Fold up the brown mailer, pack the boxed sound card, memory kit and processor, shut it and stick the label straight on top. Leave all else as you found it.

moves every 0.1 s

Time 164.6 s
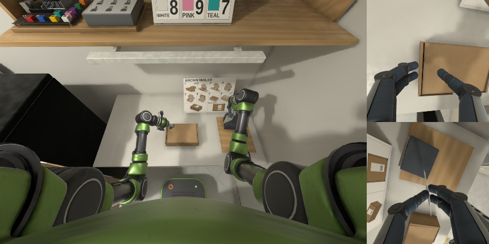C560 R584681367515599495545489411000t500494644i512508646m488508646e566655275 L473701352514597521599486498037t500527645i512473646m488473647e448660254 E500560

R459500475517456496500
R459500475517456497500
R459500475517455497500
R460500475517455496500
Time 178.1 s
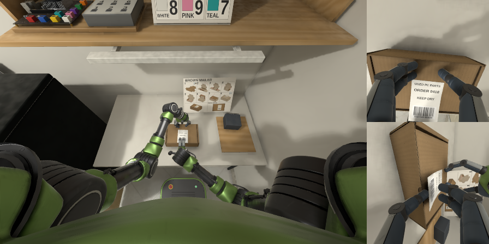C560 R500710326499557582498418557018t500494645i512529646m488528646e568659238 L501711363500600503600500501041t500529646i512472647m488471647e458654279 E500560

R499500498
Lt500497500i500495502
R500500497 Lm500499501
R500500497
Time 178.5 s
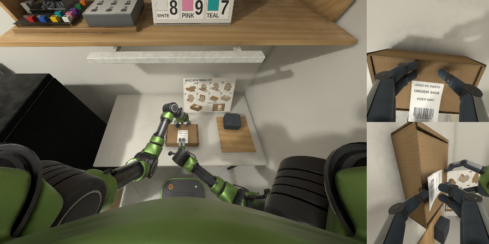C560 R500710326499557582498418557018t500494645i512529646m488528646e569659238 L501711363500600503600500501040t500529646i512472647m488471647e458654279 E500560

R500500497 Lt500496500i500496502
R499500498 Lm500500501
R499500497
Lt500496499m500501501
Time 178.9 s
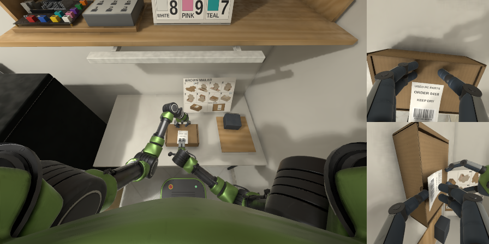C560 R500710325499557582498418557018t500494645i512529646m488528646e569659238 L501711363500600503600500501039t500529646i512473647m488472647e458654279 E500560

R500500497 Lt500496499
R500500497 Li500496501m500501501
R500500497 Lt500498500
R499500497
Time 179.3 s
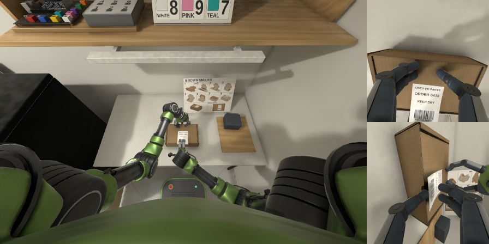C560 R501710324499557582497418557018t500494645i512529646m488528646e570659238 L501711363499600503600501501035t500525645i512474647m488473647e458654279 E500560

hold
R500500498 Lt500500501m500501501
hold
Lt500501501
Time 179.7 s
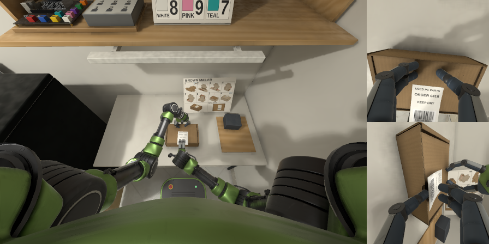C560 R501710323499557582497418557018t500494645i512529646m488528646e570659237 L501711363500600503600500501035t500525645i512474647m488473647e458654279 E500560

hold
Lt500502500i500495501
Ri500496500m500496500 Lt500503500
Rm500497501 L498509497
Ri500495500m500495500 Lt500503501i500494502m500501501
Ri500495500m500495500 Lt500503501
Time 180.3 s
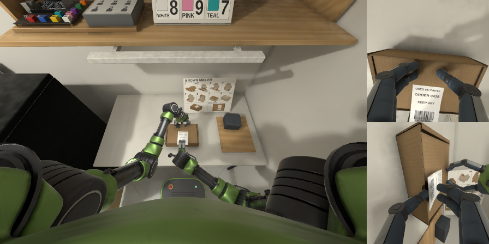C560 R501710323499557582498418557014t500494645i512525646m488525647e571659237 L501711363499600503600501501035t500526645i512474646m488473647e458654279 E500560

Ri500495499m500494499
Ri500495499m500494499 Lt500504501
Ri500495499m500495499 Li500493502
Ri500495500m500495499
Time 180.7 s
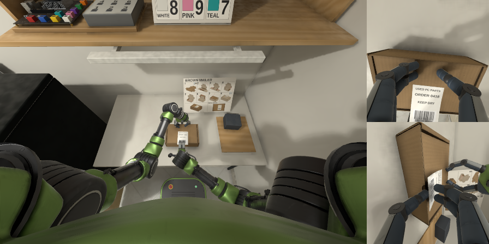C560 R501710323499557582498418557008t500494645i512519646m488518646e571659237 L501711363499600503600501501035t500526645i512474647m488474647e458654279 E500560

Ri500496500m500495499
Ri500495499m500495499 Lt500505502
Ri500495499m500495499
Ri500495499m500495499 Li500492502
